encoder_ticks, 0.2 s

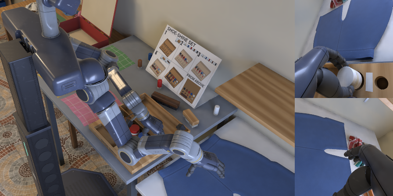R joints 71 45 3 87 26 -104 -36, 312 -636 213, 0 0 -100, 91 -41 0, 96, tips 15 -12 123, 21 106 124, 4 106 125, -13 107 122, -28 104 102. L joints -34 61 -77 66 31 -62 49, 312 -317 79, -1 0 -100, -59 81 1, 41, tips 15 -17 124, 24 -72 126, 6 -73 125, -10 -42 56, -22 -42 51. Torso joints 664. Base. Camera -339 -1125 1290, 44 59 -67, 82 -57 4
2857,2559,2078,3034,2344,866,1634,96,15,-12,123,21,106,124,4,106,125,-13,107,122,-28,104,102,1665,2738,1172,2795,2405,1340,2608,41,15,-17,124,24,-72,126,6,-73,125,-10,-42,56,-22,-42,51,664,0,0,2048

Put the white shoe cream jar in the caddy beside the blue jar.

2857,2559,2078,3035,2344,865,1634,96,15,-12,123,21,106,124,4,106,125,-13,107,122,-28,104,102,1666,2737,1172,2798,2403,1338,2610,26,16,-33,122,23,-64,124,6,-66,123,-11,-42,56,-22,-42,51,664,0,0,2048
